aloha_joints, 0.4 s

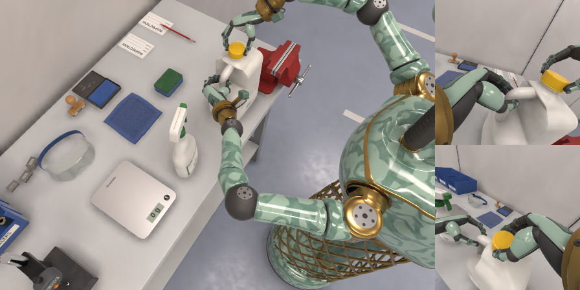R joints 114 34 74 64 124 52 -157, 539 -96 269, -10 49 -86, 98 20 1, 40, tips 14 12 104, 18 64 105, 4 64 105. L joints 96 30 70 90 7 17 -10, 539 -23 204, 17 -91 -37, -98 -18 0, 19, tips 13 -23 104, 18 -54 105, 4 -56 105. Torso joints 773. Camera 218 461 969, 26 -36 -90, -83 -55 -2
[1.667, 0.531, 1.219, 1.576, 0.119, 0.298, -0.183, 0.23, 0.013, -0.023, 0.104, 0.018, -0.054, 0.105, 0.004, -0.056, 0.105, 1.985, 0.586, 1.290, 1.114, 2.162, 0.901, -2.749, 0.49, 0.014, 0.012, 0.104, 0.018, 0.064, 0.105, 0.004, 0.064, 0.105, 0.773]

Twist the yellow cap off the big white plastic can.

[1.667, 0.531, 1.219, 1.576, 0.120, 0.295, -0.183, 0.04, 0.014, -0.040, 0.099, 0.017, -0.043, 0.101, 0.004, -0.052, 0.104, 1.985, 0.588, 1.290, 1.112, 2.164, 0.906, -2.750, 0.54, 0.014, 0.009, 0.104, 0.018, 0.066, 0.105, 0.003, 0.067, 0.105, 0.773]
